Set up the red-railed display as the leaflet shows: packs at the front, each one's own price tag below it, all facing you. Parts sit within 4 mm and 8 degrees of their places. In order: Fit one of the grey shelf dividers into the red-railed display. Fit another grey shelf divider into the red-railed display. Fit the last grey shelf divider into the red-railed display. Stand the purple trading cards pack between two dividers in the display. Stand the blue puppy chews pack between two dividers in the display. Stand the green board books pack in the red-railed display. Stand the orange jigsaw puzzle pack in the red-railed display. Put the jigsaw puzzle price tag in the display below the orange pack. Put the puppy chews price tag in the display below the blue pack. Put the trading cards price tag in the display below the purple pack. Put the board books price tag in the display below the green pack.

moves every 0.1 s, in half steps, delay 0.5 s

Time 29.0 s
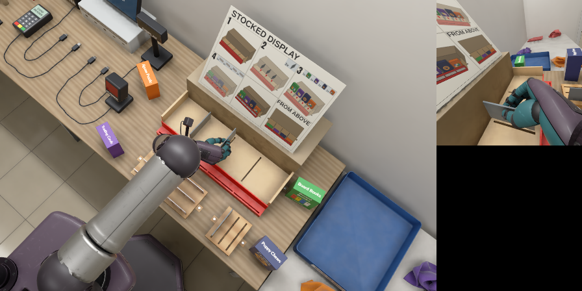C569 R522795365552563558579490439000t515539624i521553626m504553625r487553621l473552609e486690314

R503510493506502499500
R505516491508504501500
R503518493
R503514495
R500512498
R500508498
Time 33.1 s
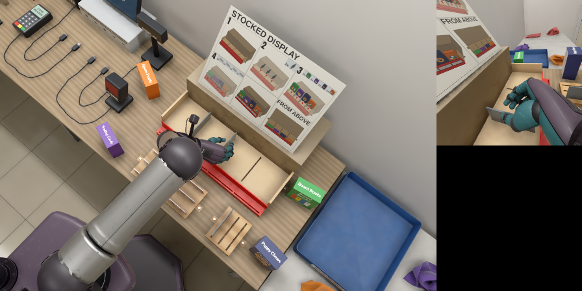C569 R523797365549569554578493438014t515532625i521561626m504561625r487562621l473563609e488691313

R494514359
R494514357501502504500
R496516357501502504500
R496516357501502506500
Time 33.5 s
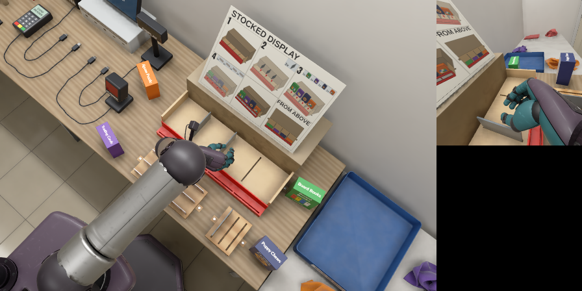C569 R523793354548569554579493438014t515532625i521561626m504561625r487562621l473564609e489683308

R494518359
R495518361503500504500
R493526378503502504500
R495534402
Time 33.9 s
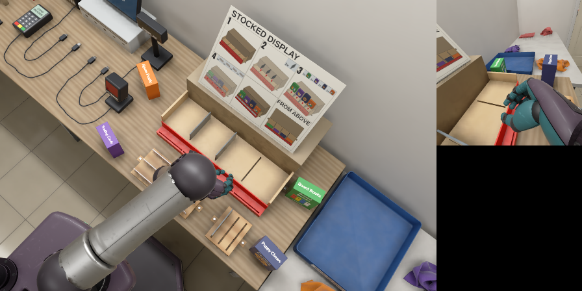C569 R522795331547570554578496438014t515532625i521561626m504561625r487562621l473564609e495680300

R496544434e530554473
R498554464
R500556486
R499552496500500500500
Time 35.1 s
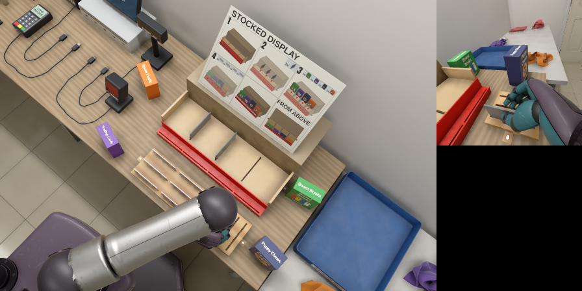C569 R521814296545570555577499437014t515532625i521561626m504561625r487562621l473564609e508699287

hold
Rt500507500i500493499m500495500r500495500l500494500
R500500498t500506500i500494499m500495500r500495500l500494500
Rt500501500i500498500m500495500r500495500
Rt500504499i500498499m500499500r500493500l500495500
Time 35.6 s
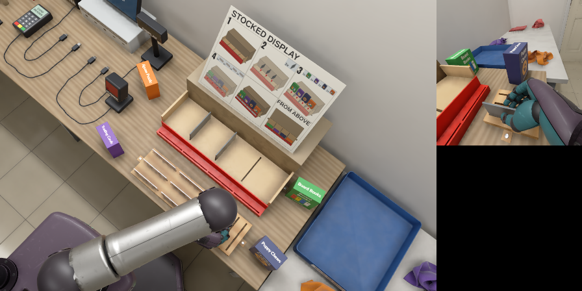C569 R520816296545570555577499437014t515532625i521561626m504561625r487561621l473563609e508702287

Rt501509497i500496498m500500499r500499500
Rt501514495i500494497m500499498r500499499
R498496500t501516494i500493497m500498498r501497499l500498499
R498478500t501514495r501498499
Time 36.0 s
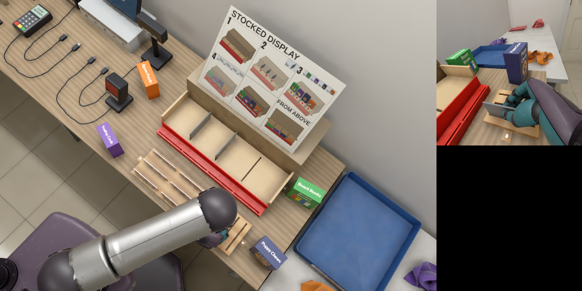C569 R520816296545570555577499437002t515538625i521555626m504555626r487555622l473556610e508702287

R501454504l501498499
R509430517i499493498r500497499
R518414536502500498500r500498499
R532414562501500496500
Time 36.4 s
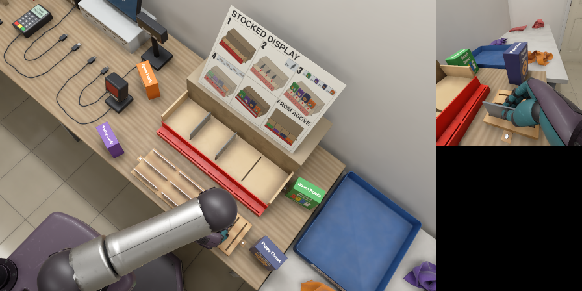C569 R521816296545570555578499437000t515539625i521554626m504555625r487553622l472552610e508702287

R544424584503498493500
R553442603503498491500
R558458612503498491500
R561476616503500491500
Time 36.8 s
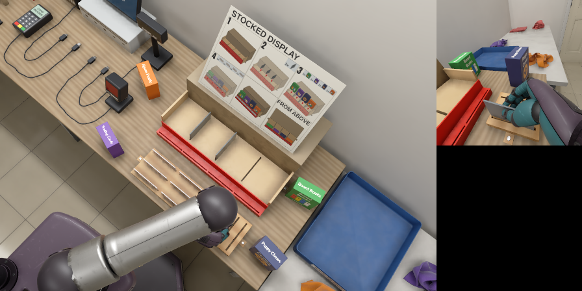C569 R521810297545571555578499437000t516540625i522555626m504554625r488552622l473551609e507695287

R561490618503500491500
R561498616503498491500
R558504610503498491500t500513496i499491497m500499500
R549506592503498493500
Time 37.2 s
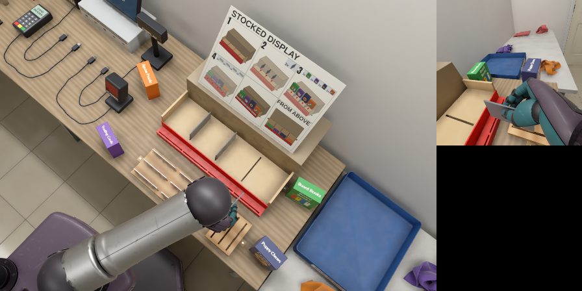C569 R528797310547568556578497437000t516540625i521555626m504554625r487552621l473551609e502680288

R535508569503500493500
R520506539
R509502517
hold
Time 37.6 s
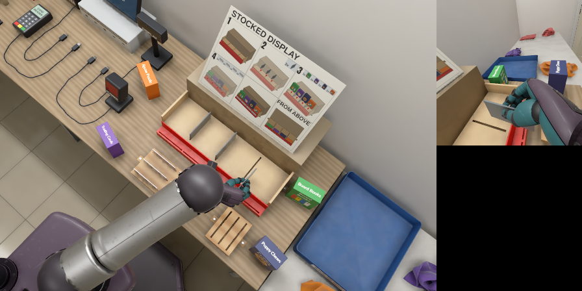C569 R539794330550565557578494438000t516540625i521555626m504554625r487552621l473551609e498680295

hold
hold
R500506498502494498500
R497512496502490498500
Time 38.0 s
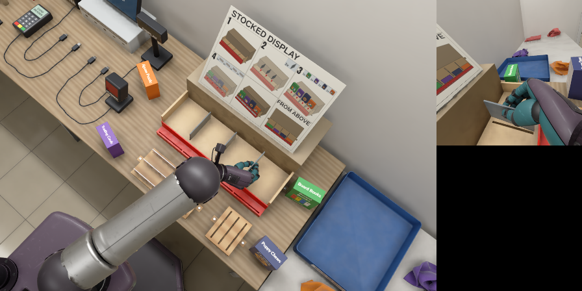C569 R546795344552563558578492438000t515540625i521555626m504554625r487552621l473551609e497685300

R497518494502492498500
R497518496
R499516496
R500510498
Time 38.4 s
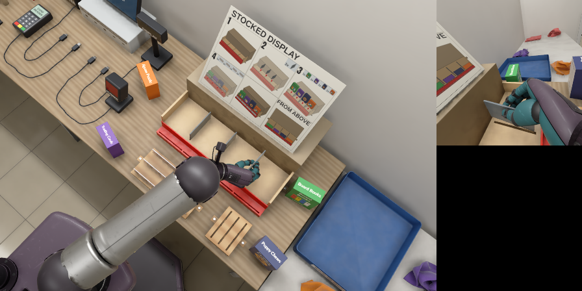C569 R547795345552562558578492438000t515540625i521555626m504554625r487552621l473551609e497686300

R500506500
R500504502
R503502504
R504502501
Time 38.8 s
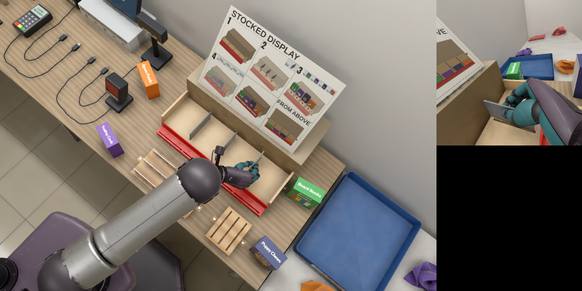C569 R546799344551561561581492441000t515540625i521555626m504554625r487552621l473551609e498688300

R502502500t499513495i499491496
R499504496498500500500
R495506495496500503500
R495508497493500505500
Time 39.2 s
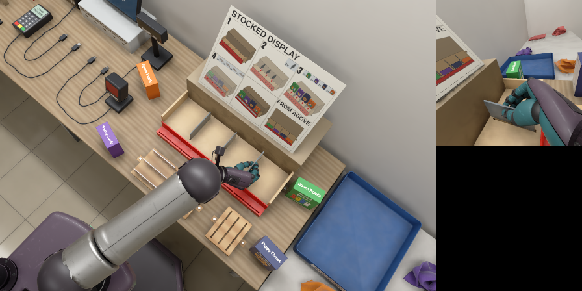C569 R547800345551561561581492441000t515540625i521555626m504554625r487552621l473551609e498690300

R498510498491500507500
R501512504491500507500
R503512504491500507500
R503514504
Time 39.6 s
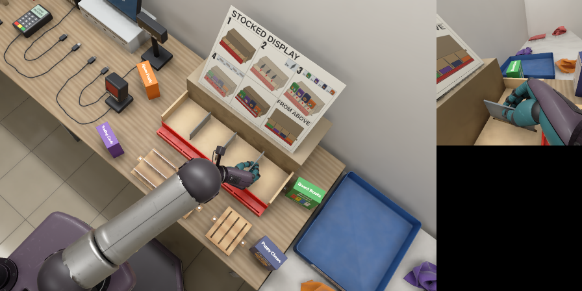C569 R547801345551562560580491441000t515540625i521555626m504554625r487552621l473551609e498691301

R502508500497500505500
R500504498498500502500
hold
hold
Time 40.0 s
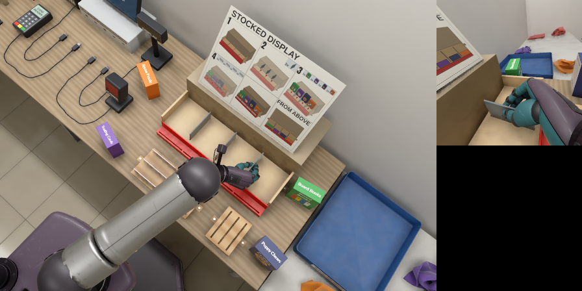C569 R547803345548566557581492442000t515540625i521555626m504554625r487552621l473551609e498690301

hold
Rt500507498i500495499m500499500r500499500
Rt501500500i500499500m500499500r500499500
Rt500498500i500502500m500502500r500502500l500502500
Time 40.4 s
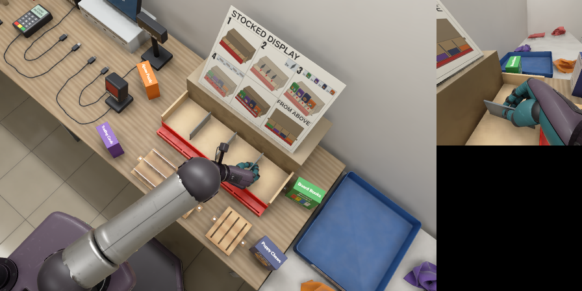C569 R547805345546569556581492442000t515540625i521555626m504554625r487552622l473551609e498691301

Rt500496500i500504500m500505500r500505500l499503500
Ri500504500l500505500
Rt500497500m500502500r500504500l500505500
Rl500507500
Rt500500499i500500499
R500488498t500497499i500502499m500503500r500504500l500507500
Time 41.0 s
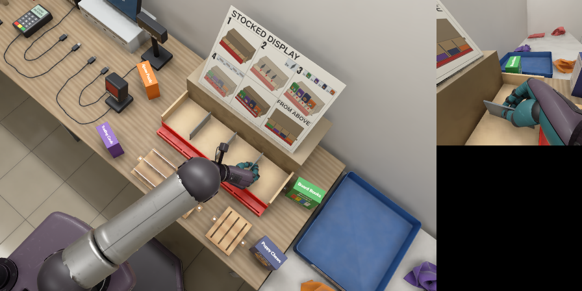C569 R547805345546569556581492442002t515538625i521555626m504555625r487553622l473551609e497691301

R500466498
R498446500t500489500i500511500m500511500r500510500l500510500
R496432499500498500500t500479500i500521500m500518500r500521500l500518501
R480436501500494500500t500476500i500524500m500523500r501520501l498523500
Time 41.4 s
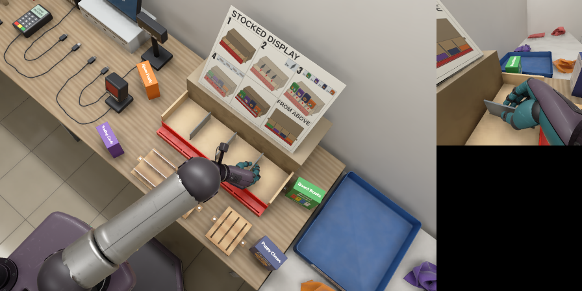C569 R547805345546569556581492442009t515535625i521559626m504559625r487558622l473557609e497691301

R459452506500488500500i500517500m500517500l500517500
R427472511500482500500m500510500r500509499l501508499e486470500
R398488518500474498500l501503499
R376496521500468498500
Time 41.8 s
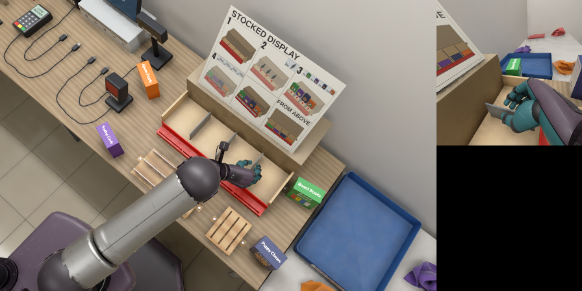C569 R547800345546569556581492442018t515530624i521563625m504563625r487563622l472566609e497687300

R366500523500466498500l500501500
R364502523500464500500
R364504521500464500500
R364506523500464500500
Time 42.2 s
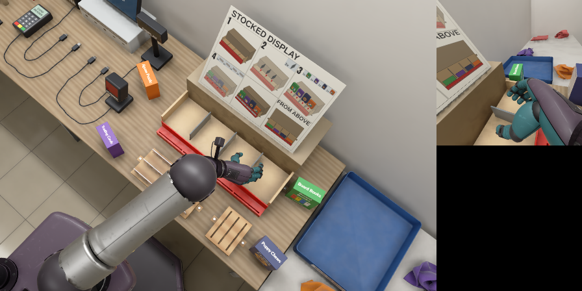C569 R541792347543569558584492447064t515507624i521587625m504586625r488584622l472589609e494678299

R364506523500464500500
R364504523500464500500
R364504523500464500500
R364504523500464500500
